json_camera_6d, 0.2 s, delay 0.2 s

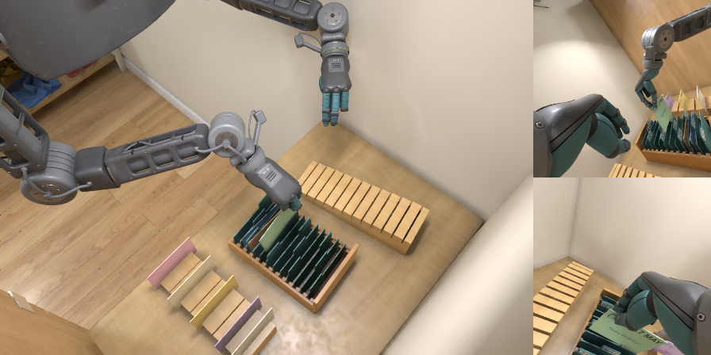R 51 49 930, 21 46 86, 72 52 -45, 0, tips 15 40 124, 24 52 126, 6 54 125, -10 42 56. L 146 -137 971, 4 88 48, 3 -48 88, 8, tips 15 -35 124, 24 -58 125, 6 -58 125, -10 -40 66. Base. Camera 1063, -7 -51 -86
{"right": {"position": [0.051, 0.049, 0.930], "rotation": [0.654, -0.723, 0.220, 0.725, 0.518, -0.454], "gripper": 0.000, "thumb": [0.015, 0.040, 0.124], "index": [0.024, 0.052, 0.126], "middle": [0.006, 0.054, 0.125], "ring": [-0.010, 0.042, 0.056]}, "left": {"position": [0.146, -0.137, 0.971], "rotation": [-0.999, 0.024, 0.049, 0.031, -0.478, 0.878], "gripper": 0.008, "thumb": [0.015, -0.035, 0.124], "index": [0.024, -0.058, 0.125], "middle": [0.006, -0.058, 0.125], "ring": [-0.010, -0.040, 0.066]}, "base": [0.000, 0.000, 0.000]}

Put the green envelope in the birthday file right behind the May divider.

{"right": {"position": [0.053, 0.068, 0.962], "rotation": [0.684, -0.701, 0.202, 0.693, 0.539, -0.479], "gripper": 0.000, "thumb": [0.016, 0.052, 0.121], "index": [0.022, 0.046, 0.124], "middle": [0.005, 0.049, 0.123], "ring": [-0.010, 0.042, 0.056]}, "left": {"position": [0.146, -0.138, 0.971], "rotation": [-0.999, 0.024, 0.049, 0.031, -0.478, 0.878], "gripper": 0.008, "thumb": [0.015, -0.035, 0.124], "index": [0.024, -0.058, 0.125], "middle": [0.006, -0.058, 0.125], "ring": [-0.010, -0.040, 0.066]}, "base": [0.000, 0.000, 0.000]}
